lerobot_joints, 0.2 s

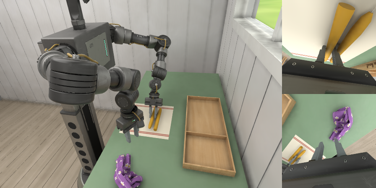R joints 109 45 -125 134 -66 -5 24, 384 -300 191, 0 0 -100, -50 -87 0, 36. L joints 75 25 -122 108 -26 -17 -111, 396 55 20, 0 -49 -87, 100 0 0, 22. Torso joints 816. Base. Camera 599 -807 746, -25 81 -53, 96 26 -7
{"right_j1.pos": 108.6, "right_j2.pos": 44.8, "right_j3.pos": -124.8, "right_j4.pos": 134.0, "right_j5.pos": -65.5, "right_j6.pos": -4.7, "right_j7.pos": 24.1, "right_grip.pos": 33, "left_j1.pos": 74.7, "left_j2.pos": 25.0, "left_j3.pos": -122.3, "left_j4.pos": 108.3, "left_j5.pos": -25.8, "left_j6.pos": -16.7, "left_j7.pos": -111.3, "left_grip.pos": 20, "t1.pos": 815.9, "forward.pos": 0.0, "left.pos": 0.0, "turn_left.pos": 0.0}

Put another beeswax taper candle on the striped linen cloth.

{"right_j1.pos": 108.5, "right_j2.pos": 44.8, "right_j3.pos": -124.8, "right_j4.pos": 134.0, "right_j5.pos": -65.5, "right_j6.pos": -4.7, "right_j7.pos": 24.2, "right_grip.pos": 33, "left_j1.pos": 74.4, "left_j2.pos": 25.0, "left_j3.pos": -122.3, "left_j4.pos": 107.9, "left_j5.pos": -25.6, "left_j6.pos": -16.5, "left_j7.pos": -111.7, "left_grip.pos": 33, "t1.pos": 815.9, "forward.pos": 0.0, "left.pos": 0.0, "turn_left.pos": 0.0}
